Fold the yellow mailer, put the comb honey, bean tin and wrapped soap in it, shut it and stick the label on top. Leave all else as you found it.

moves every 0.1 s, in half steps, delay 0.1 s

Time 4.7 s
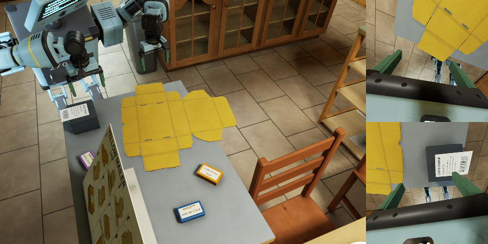C546 R404693482501600500414501449110e328651473 L466703538500600500414500450110e471642615

hold
R500494500e502508496 L500494500
R500478500e508512491 L500478500e491470502
R500460500499500499500e509504492 L500460500499500499500e486448502
R499448501e511494498 L500448500e487442503
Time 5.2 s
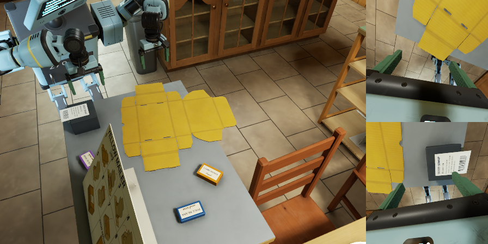C546 R404689482501600500414501449110e329652472 L466700538500600500414500450110e470639615

R500448503e511486501 L499448501e489446502
R501454501e510482505 L500454500e489448499
R501470499e508486503 L501468499e493454498
R500488497501500501500e506498500 L501488499501500501500e499468496
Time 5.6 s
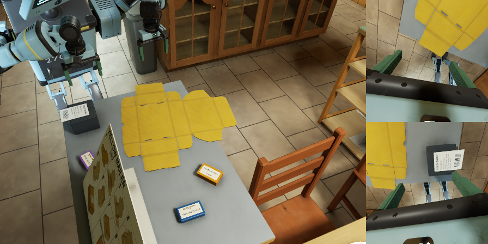C546 R404679483501600499414501449110e331649472 L466690538500600500414500450110e467627615

R500500497e504506499
R501506499 L500504500
hold
hold
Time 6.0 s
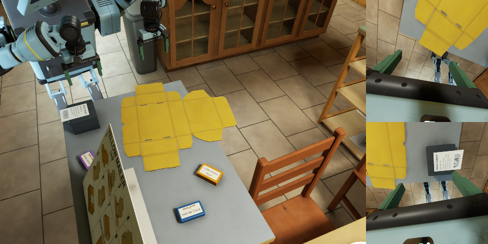C546 R404678482501600500414500450110e332650472 L466689538499600501414500450110e467623614

hold
R500498500
L503498503500498500500
L505494506499494499500
L508490509497490500500
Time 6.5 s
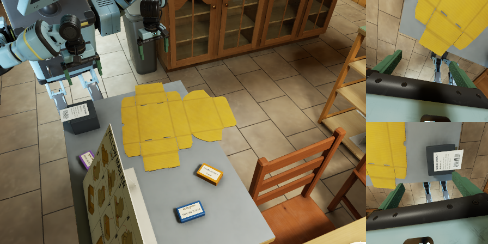C546 R404678482501600500414500449110e332650472 L466688538500600500414500449110e467623615

L512486513497488500500
L516484515497484500500
L517482519494480500500
L520480522494478500500e505516536
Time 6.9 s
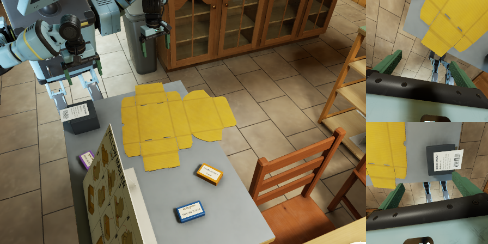C546 R404678482501600500414500449110e332650472 L469686541500600498419499441110e467624619

L521478527494474500500e505520536
L522478528493472501500e502520538
L521478532493470501500e502524541
L522478534491466502500e503528543
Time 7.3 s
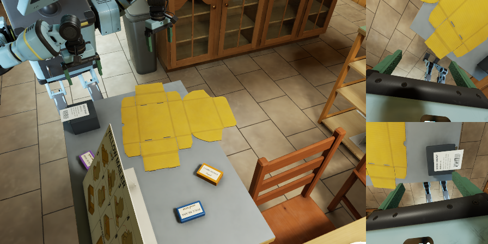C546 R404678482501600500414501449110e332650472 L473682546501600494430496429110e468628627

L521480535491464505500e503532543
L522482537491464505500e505536541
L519484537490462506500e505542541
L518484535490460509500e505548539
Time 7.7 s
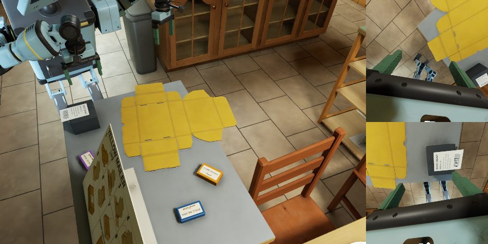C546 R404678482501600500414501449110e332649472 L478677554500599487454488412110e468635637

L515488535491462511500e507552532
L512490532491462511500e508556527
L511494528489462512500e509556522
L509500522491464514500e512562513
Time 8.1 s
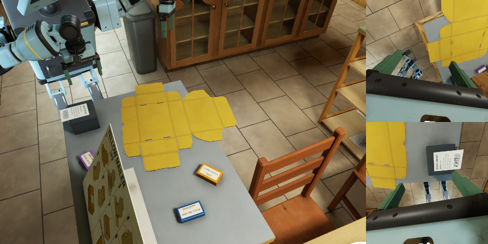C546 R404678482501600500414501449110e332649472 L481673561498598479482479404110e470647644

L506502516492470515500e512562508
L501506510493476517500e513558499
L499510501492482515500e515556490
L493514493493490514500e515554484
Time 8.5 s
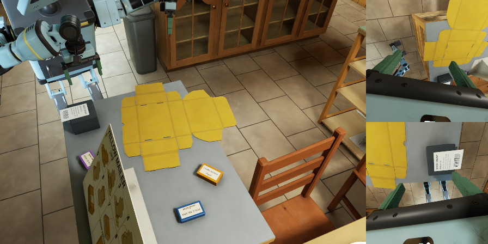C546 R404678482501600500414501449110e332649472 L483674565493595471508471404110e473660646

L488516484495500512500e513546478
L484520476495508510500e516540473
R500500500 L479520468495516507500e518536466
L475520463497524505500e518530460
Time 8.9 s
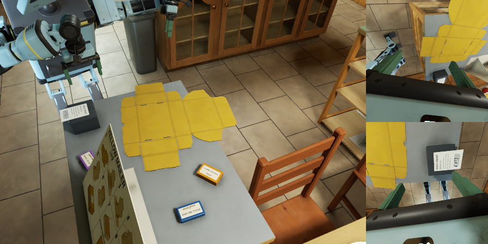C546 R404678482501600500414500449110e332649472 L481676563486593467514468406110e476671642

L471516459496528504500e517522456
L467512457496532501500e515516457
L464510457497532500500e514508456
L463508455497532500500e513504454
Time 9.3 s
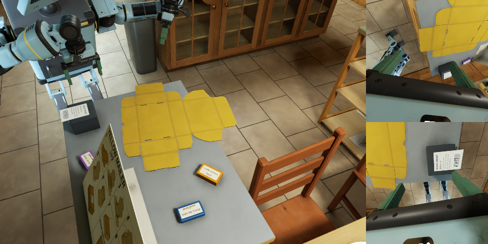C546 R404678482501600500414500449110e332649472 L474681553476591468494466406110e479676632

L462506457497534497500e513498448
L461504459498534494500e512494450
L460500461499532493500e509484450
L461496462501530492500e507476454
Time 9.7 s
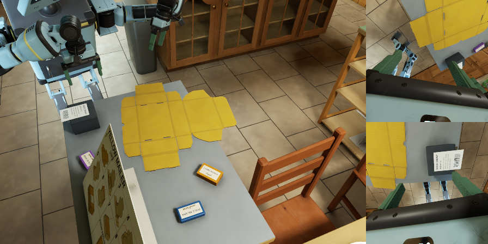C546 R404678482501600500414500450110e332650472 L467682545470592473473465410110e482676621

L462496467502530490500e506474455
L465496470502530490500e504476454
L468492473501528489500e501468456
L469494477502526487500e499464463
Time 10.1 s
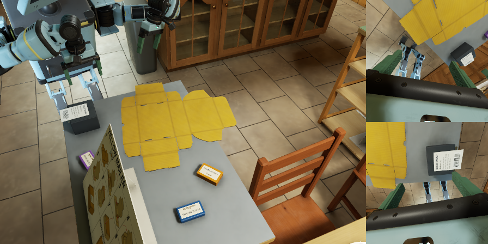C546 R404678482501600500414500449110e332649472 L457681536472594481448469420110e484671611

L471494480504524486500e498462464
Re500500500 L474494483504522486500e496464469
Re500500500 L478494485504520486500e495464473
L482492489504518486500e493462477
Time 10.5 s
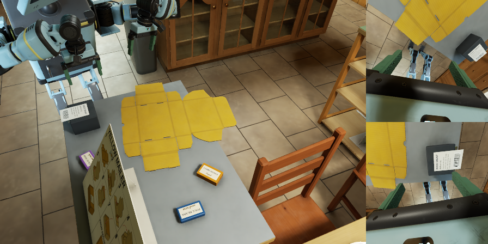C546 R404678482501600500414500449110e332649472 L452680532478597488433476430110e483663603

L485494492504516486500e491462478
L488494492505514488500e491466478
L489494494505512488500e492468485
L492496494504512489500e491468487
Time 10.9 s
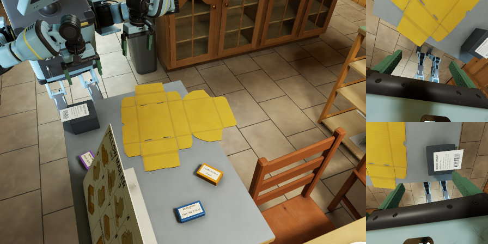C546 R404678482501600500414500449110e332649472 L448679530488599494421487440110e481655598

L495494497504510489500e491470490
L496494498503508492500
L496496498503506492500e493480493
L499496499503504495500
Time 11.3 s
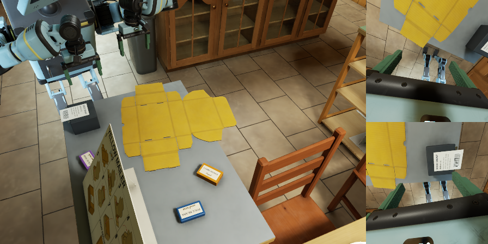C546 R404678482501600500414500449110e332649472 L446678529495600497416494445110e480649596

L499496499502504496500e493480498
L500498500502504496500
hold
hold
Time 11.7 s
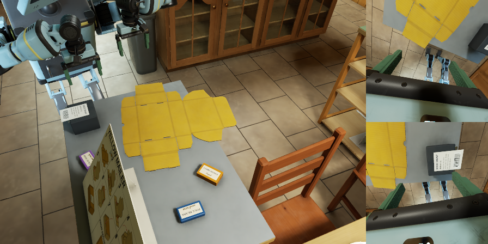C546 R404678482501600500414500449110e332649472 L446677528499600500414499448110e478645595

hold
B502502503
B505507512
B511514524
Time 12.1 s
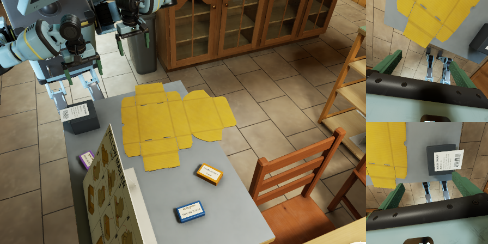C546 R404678482501600500414501449110e333649472 L446677529500600500414500449110e479645595

B516521536
B520526545
B523531552
B525534557
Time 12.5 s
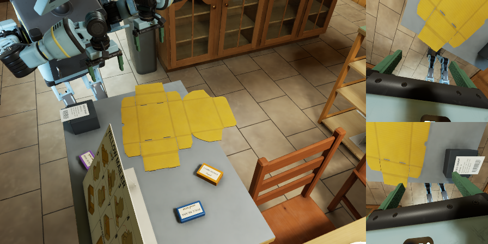C546 R429678490501600500421501439110e354649471 L465677541500600500421500439110e488645608

B525535559
B525535559
B524533556
B522530550
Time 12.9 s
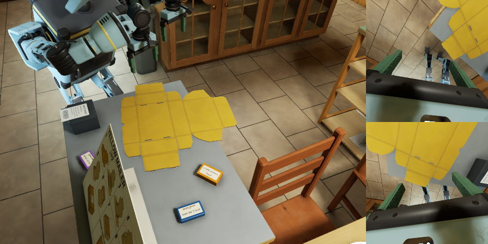C546 R464678507501600500433500426110e393649475 L491677564500600500433500426110e500645633

B518525543
B514519533
B510512522
L495498497 B504505510
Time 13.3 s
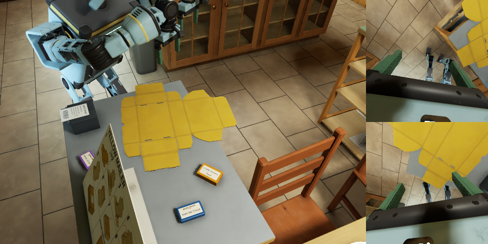C546 R486678522500600500442500419110e422649483 L505677581500600499443499418110e507645654

hold
hold
hold
hold
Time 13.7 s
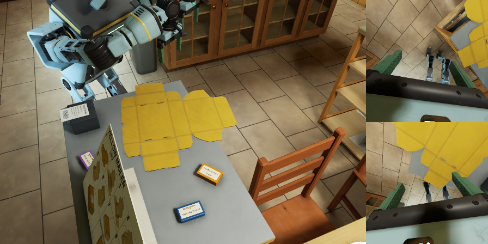C546 R486678522501600500443501418110e425649484 L505677582500600500443500418110e507645656

hold
hold
hold
R495536461500494500500e476496470 L485530468500484500500
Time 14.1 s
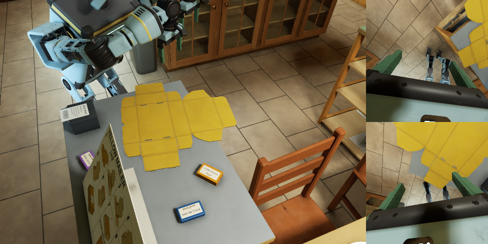C546 R487678523501600500443500418110e425649484 L505677582500600500443500418110e507645656

R492572424500488500490e455502443 L471560435500470500460
R489586403501486501500e457524439 L464572417500464500460
R489584406501486501500 L464570417500462500460
R488584411500486500500 L466570423500464500460
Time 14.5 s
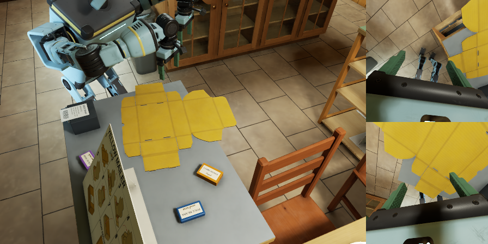C546 R485690510500600500449500414100e418651475 L500687571500600500459500409096e510646647

R490584413500484500500 L466570426500464500460
R490584410500484500500 L464570423499464499460
R490584410500486500500 L465570421499462499460e499516418
R491582412500488500500 L465570421500462500462e494516415
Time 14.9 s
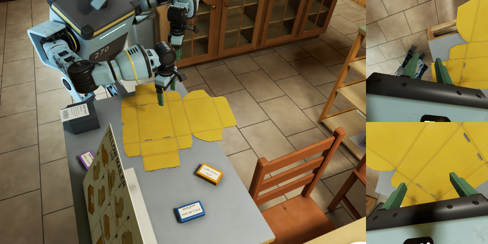C546 R483709490500600500459500409100e411662465 L492703554500600500486500401038e511649629

R492582419500488500500 L466570423499464501500e490520416
R493578444499490499500 L469576432497468500500
R495574473 L475578445499474499500
R499554493 L486574467499484499500
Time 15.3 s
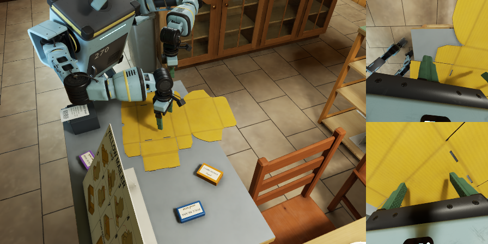C546 R481729473500600500468500405100e405672460 L484721537500600500515500401000e509654611

R500540497500500500500 L496572490
R500520500 L500558500
R500520500 L501540499e501514499
L503520497
